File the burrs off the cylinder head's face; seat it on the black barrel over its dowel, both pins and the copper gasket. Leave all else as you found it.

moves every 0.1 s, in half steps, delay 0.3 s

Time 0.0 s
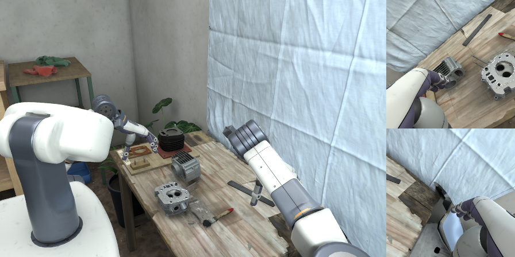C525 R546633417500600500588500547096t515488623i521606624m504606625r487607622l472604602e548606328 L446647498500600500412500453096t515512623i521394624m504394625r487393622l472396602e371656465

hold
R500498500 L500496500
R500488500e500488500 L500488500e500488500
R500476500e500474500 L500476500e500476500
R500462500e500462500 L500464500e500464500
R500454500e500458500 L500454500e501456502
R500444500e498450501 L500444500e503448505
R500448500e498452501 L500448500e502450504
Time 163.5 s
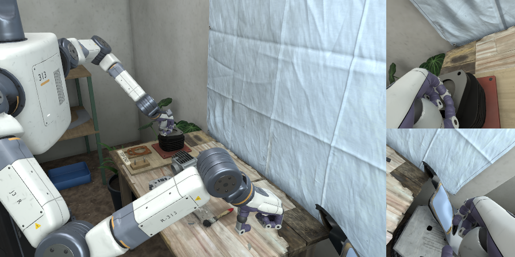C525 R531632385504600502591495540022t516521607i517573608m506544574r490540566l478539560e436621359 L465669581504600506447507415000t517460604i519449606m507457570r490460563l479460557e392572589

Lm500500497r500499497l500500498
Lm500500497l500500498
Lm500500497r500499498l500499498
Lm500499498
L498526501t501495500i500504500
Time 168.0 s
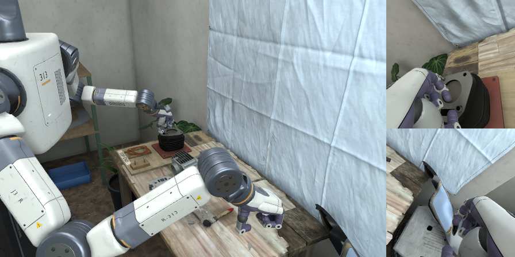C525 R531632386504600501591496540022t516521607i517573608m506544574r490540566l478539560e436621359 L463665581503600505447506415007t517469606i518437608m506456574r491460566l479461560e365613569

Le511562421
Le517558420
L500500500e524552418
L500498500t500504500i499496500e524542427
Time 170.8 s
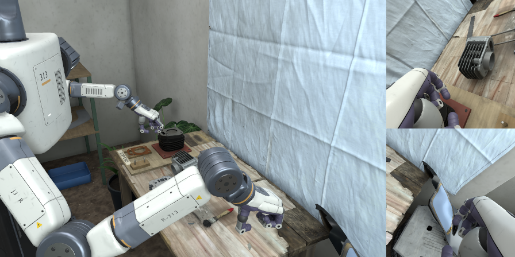C525 R531632386504600501591496540022t516521607i517573608m506544574r490540566l478539560e436621359 L449659562509600497402510520013t517473606i517433608m506456574r491460566l479461560e341604563

L483536477499540498500
L481550474500542500500
L479564470502542499500
L477568471501538497500
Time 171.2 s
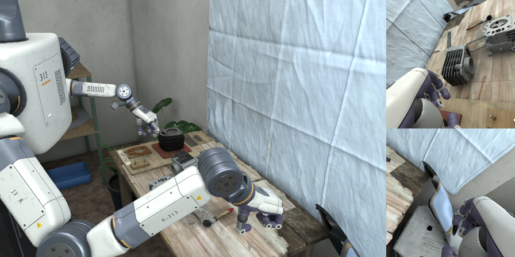C525 R531632386504600501591496540022t516521607i517573608m506544574r490540566l478539560e436621359 L446662558509599495412510546013t517473606i517433608m506456574r491460566l479461560e342602564

L482558476499530498500
L489542483500520500500
L493522492500510500500
hold
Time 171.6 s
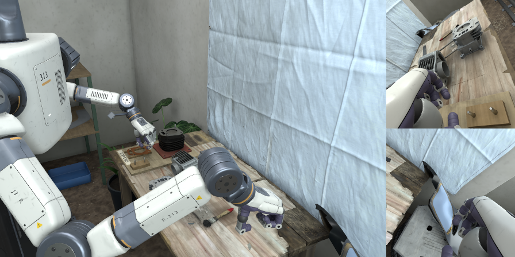C525 R531632386504600501591496540022t516521607i517573608m506544574r490540566l478539560e436621359 L441674553508599492427511568013t517473606i517433608m506456574r491460566l479461560e345605565

hold
hold
hold
L503516501
L504532503
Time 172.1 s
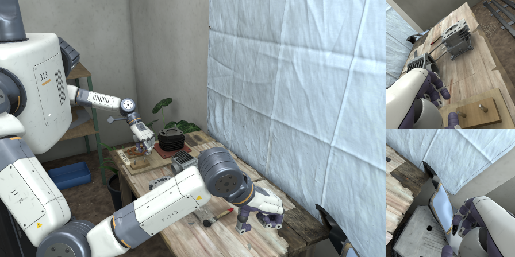C525 R531632386504600501591496540022t516521607i517573608m506544574r490540566l478539560e436621359 L440678551508599492432511572013t517473606i517433608m506456574r491460566l479461560e346607565

L502540504
L502536504
L500530500
L502524499
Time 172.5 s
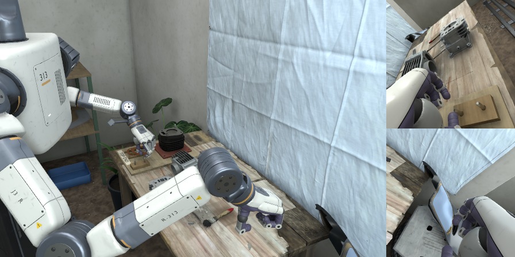C525 R531632386504600501591496540022t516521607i517573608m506544574r490540566l478539560e436621359 L441682551508599492432511572013t517473606i517433608m506456574r491460566l479461560e347608564

L499516498
hold
hold
hold
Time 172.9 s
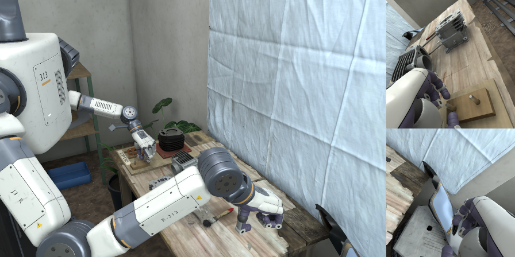C525 R531632386504600501591496540022t516521607i517573608m506544574r490540566l478539560e436621359 L441688551508599492432511572013t517473606i517433608m506456574r491460566l479461560e349612562

Lt500495500i500505500
hold
Li500505500
Li501505500
Li501505500
Lt500503500i500505500
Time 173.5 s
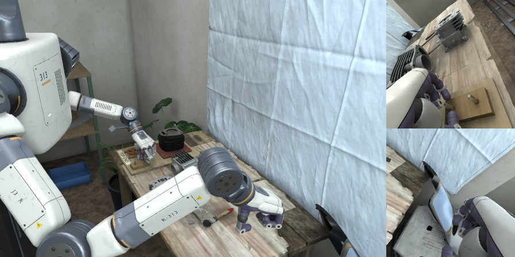C525 R531632386504600501591496540022t516521607i517573608m506544574r490540566l478539560e436621359 L441688551508599492432511572008t517469606i518436608m506456574r491460566l479461560e349612562

Lt500504500i500505500
Li500505500
Li501506499
Lt500498500i500501499
